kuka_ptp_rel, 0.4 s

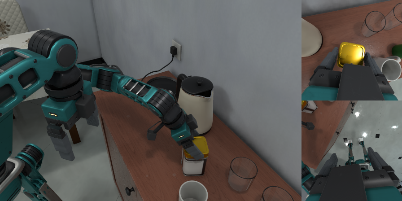R joints 119 6 -91 80 -61 97 -105, 408 39 328, 0 0 -100, 0 -100 0, 94. L joints 63 35 -54 79 38 -84 53, 637 275 121, 50 18 -85, 34 -94 0, 81. Torso joints 215. Camera 684 -247 716, -27 73 -63, 94 33 -3

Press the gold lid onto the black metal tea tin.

R: PTP_REL {A1 -0.13, A2 -0.18, A3 -0.08, A4 -0.42, A5 -0.06, A6 0.06, A7 -0.25}
L: PTP_REL {A1 -1.07, A2 -0.27, A3 -0.27, A4 -0.82, A5 -0.63, A6 1.46, A7 0.11}
L: GRIP(71.0)
